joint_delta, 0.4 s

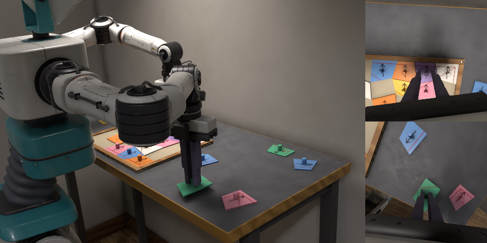R joints 91 91 -93 138 -92 88 -157, 285 -345 35, 0 0 -100, 41 -91 0, 11. L joints 102 8 -107 85 -77 76 -89, 454 -12 36, 0 0 -100, 28 -96 0, 32. Torso joints 330. Base. Camera -228 -1142 515, 50 80 -33, 83 -55 -8

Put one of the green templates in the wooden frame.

R524386542515551539707489 L522580506551505518465500 B500500500
